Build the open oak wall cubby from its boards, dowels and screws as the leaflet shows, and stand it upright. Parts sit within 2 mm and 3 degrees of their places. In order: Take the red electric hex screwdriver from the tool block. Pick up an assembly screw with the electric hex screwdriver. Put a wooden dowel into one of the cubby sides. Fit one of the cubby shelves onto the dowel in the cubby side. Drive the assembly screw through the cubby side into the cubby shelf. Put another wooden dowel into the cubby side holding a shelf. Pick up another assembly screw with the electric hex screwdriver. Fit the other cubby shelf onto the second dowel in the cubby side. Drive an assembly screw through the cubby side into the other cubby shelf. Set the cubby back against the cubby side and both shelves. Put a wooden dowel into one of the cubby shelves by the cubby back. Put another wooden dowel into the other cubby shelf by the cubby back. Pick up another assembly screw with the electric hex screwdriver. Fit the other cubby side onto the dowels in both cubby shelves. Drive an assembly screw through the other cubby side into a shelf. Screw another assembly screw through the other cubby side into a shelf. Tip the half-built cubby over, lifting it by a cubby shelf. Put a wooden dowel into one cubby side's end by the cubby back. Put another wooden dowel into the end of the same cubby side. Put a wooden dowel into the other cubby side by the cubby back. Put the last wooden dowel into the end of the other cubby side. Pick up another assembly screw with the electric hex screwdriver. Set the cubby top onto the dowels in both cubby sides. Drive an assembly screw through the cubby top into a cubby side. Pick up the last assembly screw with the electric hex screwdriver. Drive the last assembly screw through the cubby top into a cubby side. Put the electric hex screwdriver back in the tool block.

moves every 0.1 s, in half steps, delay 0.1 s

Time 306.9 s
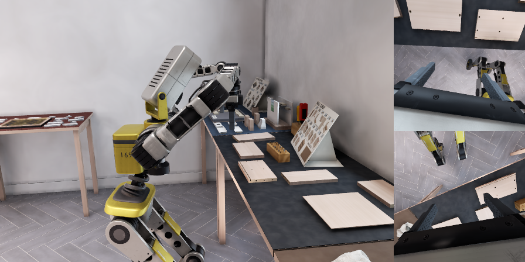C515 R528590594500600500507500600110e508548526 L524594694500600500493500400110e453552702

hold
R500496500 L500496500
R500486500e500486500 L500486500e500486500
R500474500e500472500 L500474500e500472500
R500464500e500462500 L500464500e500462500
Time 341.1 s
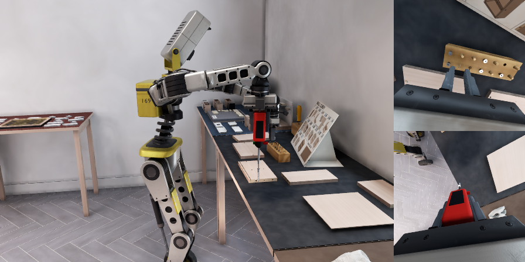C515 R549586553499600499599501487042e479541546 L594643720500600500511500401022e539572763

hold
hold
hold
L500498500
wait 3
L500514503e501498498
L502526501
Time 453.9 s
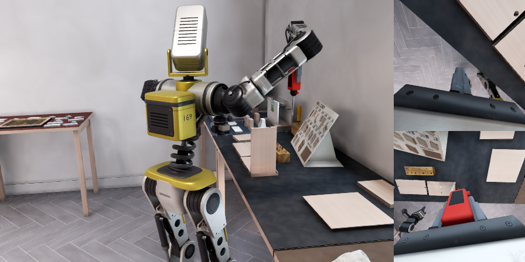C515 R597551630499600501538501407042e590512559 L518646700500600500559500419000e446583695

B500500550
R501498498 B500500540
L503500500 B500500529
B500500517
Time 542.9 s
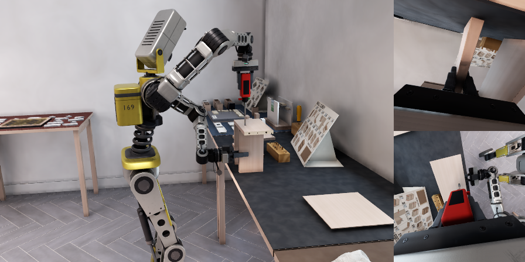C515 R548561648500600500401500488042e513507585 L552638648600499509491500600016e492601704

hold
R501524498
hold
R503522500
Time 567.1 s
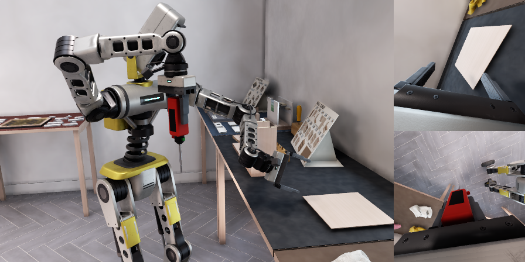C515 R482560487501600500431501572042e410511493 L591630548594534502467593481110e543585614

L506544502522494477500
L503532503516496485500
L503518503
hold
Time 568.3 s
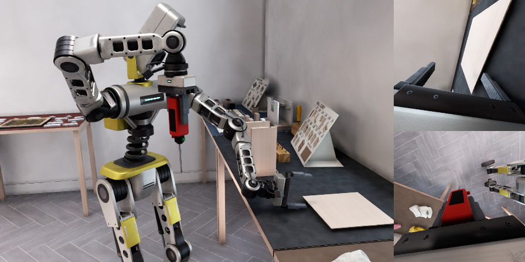C515 R482560487501600500431501572042e410511493 L596644549599513511487599499110e531596601

L527506502
L530504505
L529504506
L519504506
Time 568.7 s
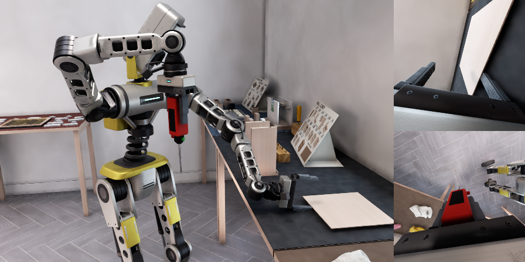C515 R482560487501600500431501572042e410511493 L601646549599513511487599499109e529597599

hold
hold
hold
L507502504501500498471
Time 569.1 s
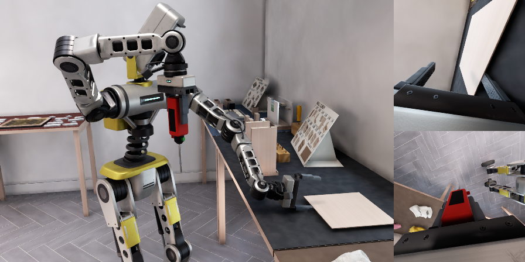C515 R482560487501600500431501572042e410511493 L603646549598514510486599499109e529597599

L507504504501500498460
L507500504500498497460
L503498500498500499460
L503498500500500500466
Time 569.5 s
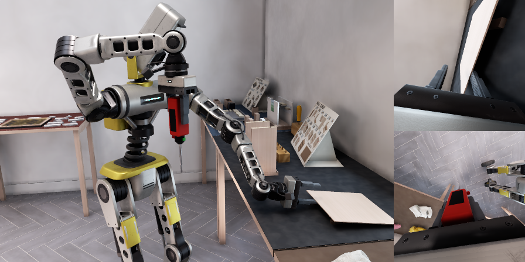C515 R482560487501600500431501572042e410511493 L605647550598513511487599499039e529597599

L504500501
hold
hold
L500498500500500500480
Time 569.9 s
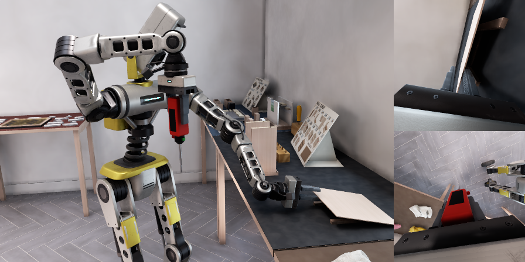C515 R482560487501600500431501572042e410511493 L605647550598514511486599499020e529597598

hold
hold
L502498501
hold
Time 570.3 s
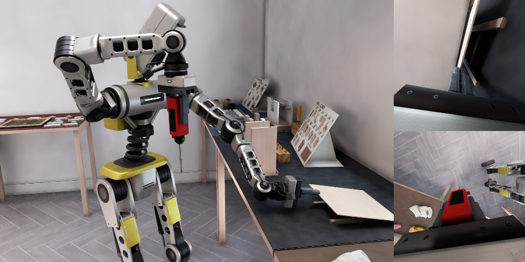C515 R482560487501600500431501572042e410511493 L605647550598514511486599499002e529597598

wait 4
L499498502
hold
hold
hold
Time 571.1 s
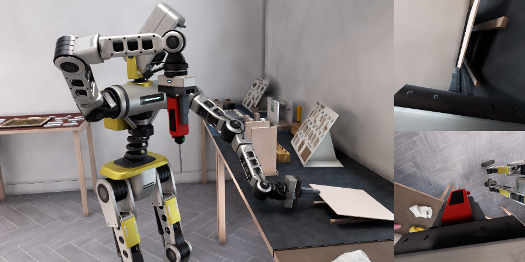C515 R482560487501600500431501572042e410511493 L605647550598514511486599499002e529597599

L499482502
L499464502
L500444500e536464523
L500426500e540454527
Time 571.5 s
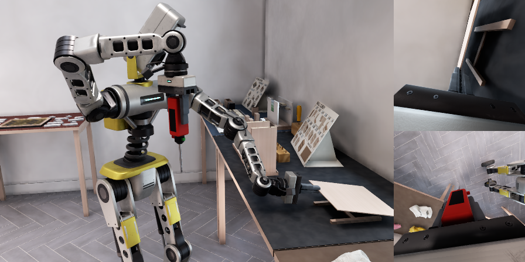C515 R482560487501600500431501572042e410511493 L605642550598514511486599499002e532595601

L500412500500500497500e540450530
L499404502e538448530
L499400502
L500400500
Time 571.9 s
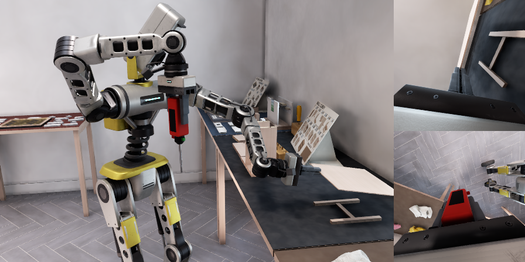C515 R482560487501600500431501572042e410512493 L605622550598514511486599499002e541584608

L500402500
L500400500
L500400500e515446513
L500402500
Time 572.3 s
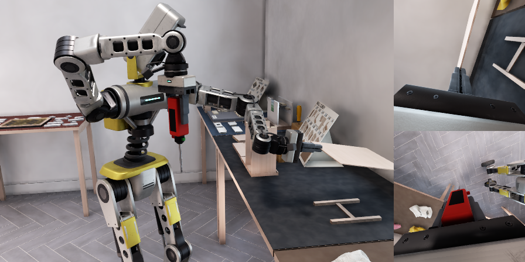C515 R482560487501600500431501572042e410511493 L605600550598514511486599499002e546573613

L499408502
L499416502
L500434500
L500456500
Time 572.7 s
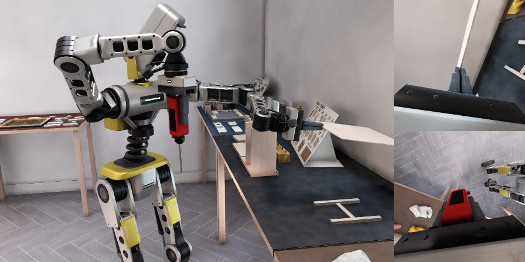C515 R482560487501600500431501572042e410512493 L605580550598514511486599499002e548563616

L500478500
hold
hold
hold
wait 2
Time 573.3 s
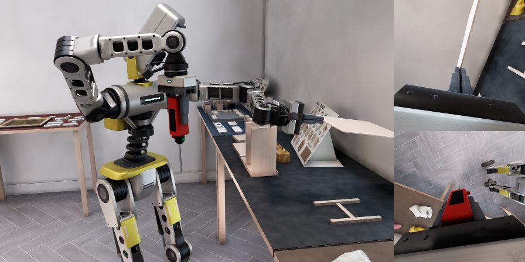C515 R482560487501600500431501572042e410512493 L605576550598513511487599499002e549561616

L500500500
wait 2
B500500501
B500500507
B502500519
L502500504 B504500534
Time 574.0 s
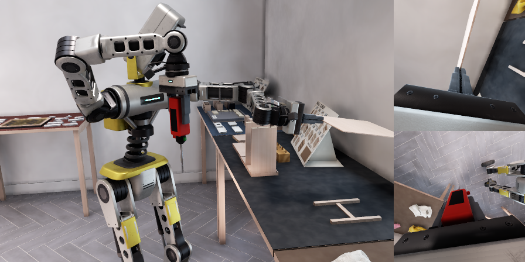C515 R484560487501600500430501571042e411512493 L605577553598513512487599499002e548561617

R503498503 B506500546
R503498503 L502500504 B507500556
L500498503 B508501564
R502498501 L500498503 B509501570
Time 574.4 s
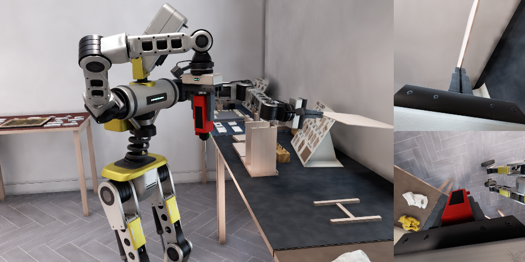C515 R503560495501600500420501560042e427511490 L613577579595513527487599497002e547561631

B509501572
B509500572
B508500569
B507500563
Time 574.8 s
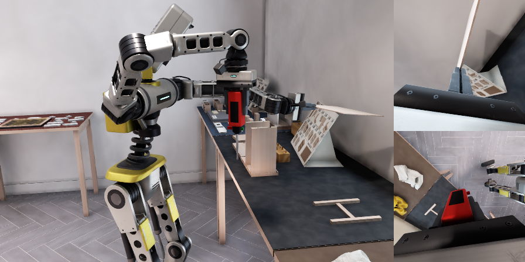C515 R528560512501600500409501541042e455511490 L617577618587514547488599494002e541561654

B507501554
B506501544
R498498499 B504500532
L500498497 B502500518
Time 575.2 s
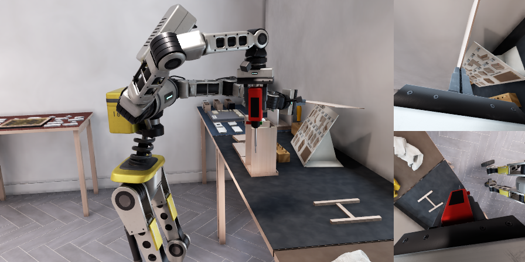C515 R543560527501600500403501526042e476511495 L614577645578514560489599492002e532561671

R495496496
L500498494
R498498499
hold
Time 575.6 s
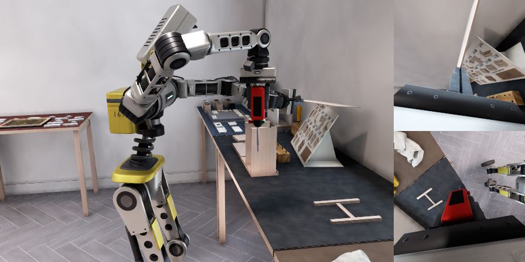C515 R544560529501600500403501524042e480512496 L613577647577513562489599492002e531561673

hold
L484496488499500502500
L467494474498500506500
L444490457497500510500
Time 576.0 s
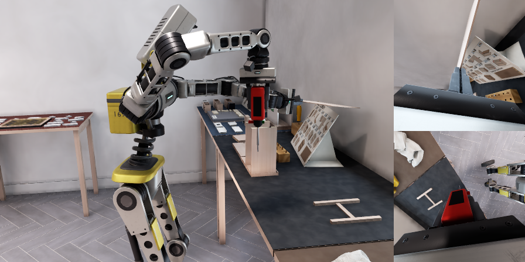C515 R544560529501600500403501524042e480512495 L611576646577515562487599491002e531561673

L428488446495500515500
L422486443496500517500e509484481
L424484445496502517500e505444475
L422480449495502522500e498388469
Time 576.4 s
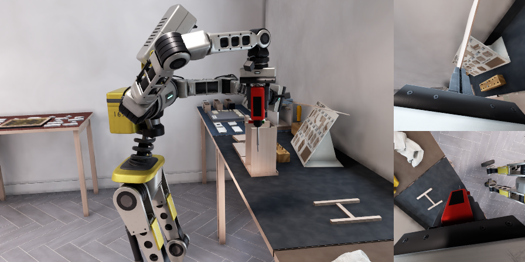C515 R544560529501600500403501524042e480511495 L596574634575527561475596488002e532559670

L413476454492502528500e486372470
L414474468490502533500e477396483
L428474486488502535500e473420501
L446478504488504535500e470438519
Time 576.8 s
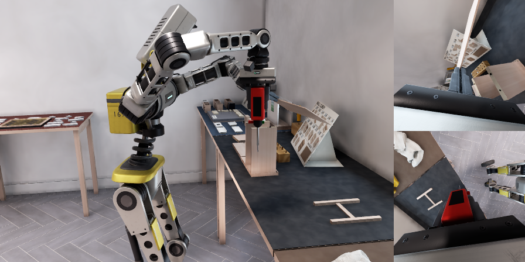C515 R544560528501600500403501524042e480512495 L578569626568547557454587483002e529535665

L463480518488504535500e467448535
L478484534487506534500e464458545
L492486549487506534500e460466555
L503492561487508534500e465484559
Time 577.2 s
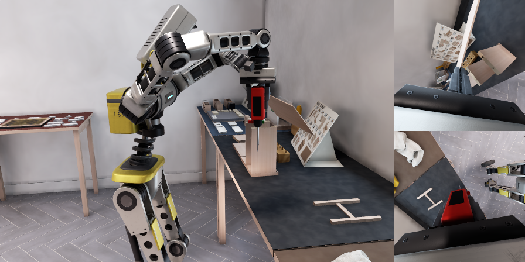C515 R544560529501600500403501524042e480512495 L571565631554569549432570478002e522524672

L515496568485508532500e473506562
L523504575487508531500e479522558
L530512579485508529500e484528549
L534520580484510531500e489530541
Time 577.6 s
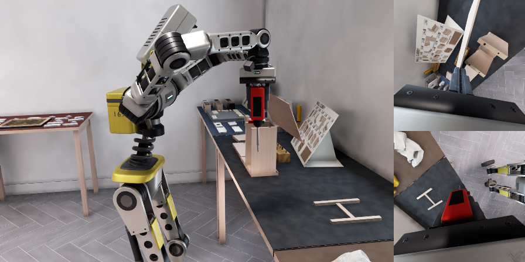C515 R544560529501600500403501524042e480511495 L574565647537585537415547476002e516524685

L536526581484512531500
L536536578484512528500
L535548573484512528500
L533560563482512530500
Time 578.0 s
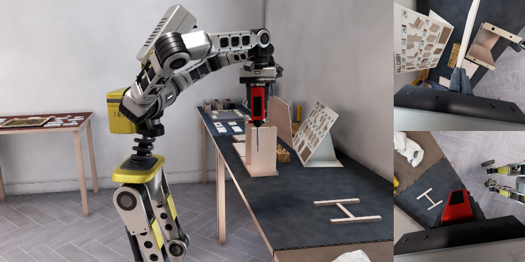C515 R544560529501600500403501524042e480512495 L583572664517596522405522479002e515531693

L530570555481512528500
L523578544481512526500
L515586531482510524500
L507576519486508519500
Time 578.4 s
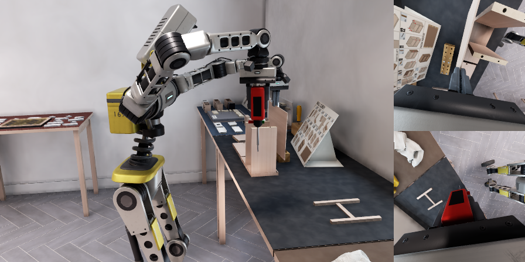C515 R544560529501600500403501524042e480512495 L588589675497600506401498486002e520540690

L502556507488508514500e521526479
L500532503493504508500e510510485
L500512500
hold
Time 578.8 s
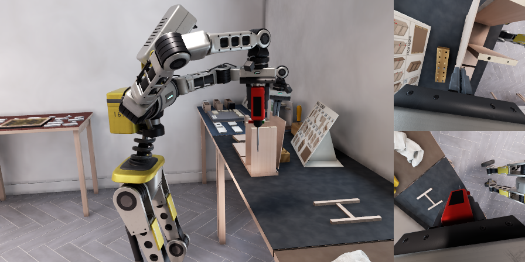C515 R544560529501600500403501524042e480512495 L589600677487599500401487491002e524547686

hold
L499498502499500502500
hold
L497500500
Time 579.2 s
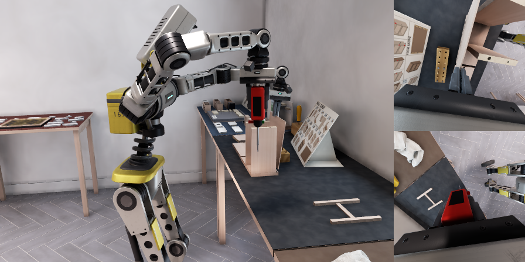C515 R544560529501600500403501524042e480512495 L589600677487599499401487491002e524547686

L490502499
L484504500501500498500
L483508501
L484510500
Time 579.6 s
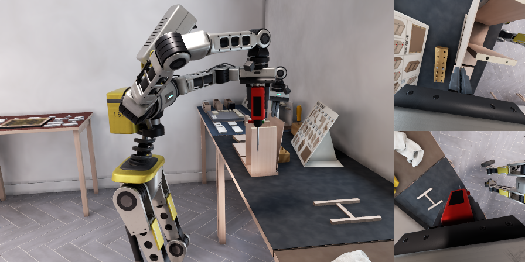C515 R544560529501600500403501524042e480512495 L587601677488599500401488491002e523547688

L491512498500500500500
L497510500
L499506502
hold
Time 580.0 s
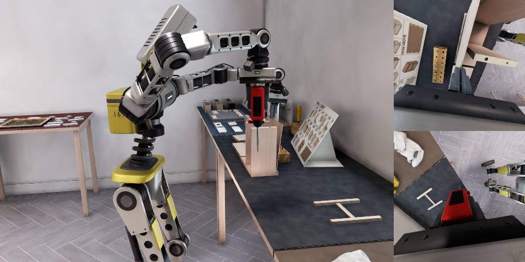C515 R544560528501600500403501524042e480512495 L585603677488599500401488491002e521547691

hold
L503504503
L506502502
L507502501
L507500501
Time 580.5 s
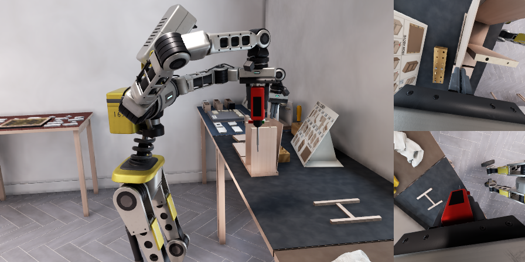C515 R544560529501600500403501524042e480512495 L586603677488599500401488491002e522548690

L507500501
L506500500
L507500498
L507500498
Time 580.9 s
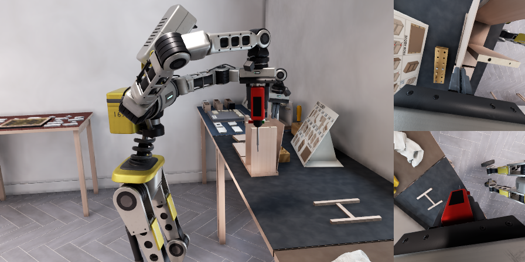C515 R544560529501600500403501524042e480512495 L587603677487599500401487491002e523548688

L500500500
L493500499500500497500
L487500500500500494500
L486500498500500494500
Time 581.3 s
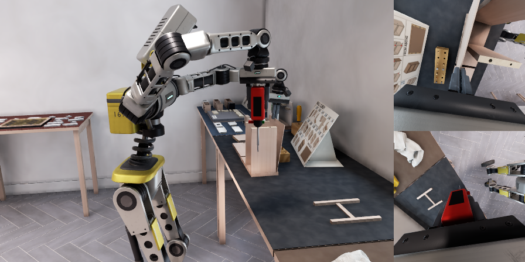C515 R544560529501600500403501524042e480512495 L588603677488599501401488491002e523548689

L487500500
L489502498500500497500
L490502499500500497500
L490502499500500497500
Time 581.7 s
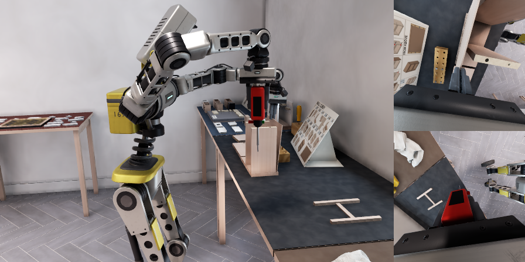C515 R544560529501600500403501524042e480512495 L585604676492600501401492491002e519548694

L492502501500500497500
L493502499500500497500
hold
hold
